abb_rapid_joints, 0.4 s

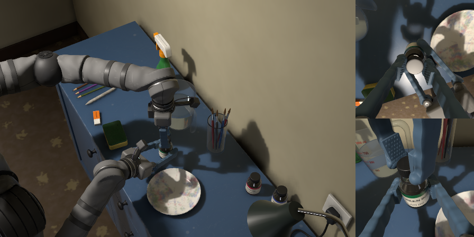R joints -8 -4 -10 122 150 56 -6, 564 -165 870, 93 0 -37, 0 -100 0, 40. L joints 81 -15 -81 50 -141 114 158, 558 -165 929, 0 0 -100, -75 -66 0, 30. Camera -57 -838 2131, 45 45 -77, 69 -72 -2
T_ROB_R: MoveAbsJ [-7.7,-4.4,-10.5,122.1,149.8,55.7,-5.9], vmax, fine, tool0;
T_ROB_R: g_MoveTo 40.3;
T_ROB_L: MoveAbsJ [81.3,-14.6,-81.0,50.1,-141.1,114.0,157.7], vmax, fine, tool0;
T_ROB_L: g_MoveTo 29.8;

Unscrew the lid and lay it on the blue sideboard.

T_ROB_R: MoveAbsJ [-7.6,-4.3,-10.4,122.1,150.0,55.7,-5.9], vmax, fine, tool0;
T_ROB_R: g_MoveTo 30.7;
T_ROB_L: MoveAbsJ [82.9,-9.2,-81.0,54.5,-140.0,115.5,155.9], vmax, fine, tool0;
T_ROB_L: g_MoveTo 20.5;
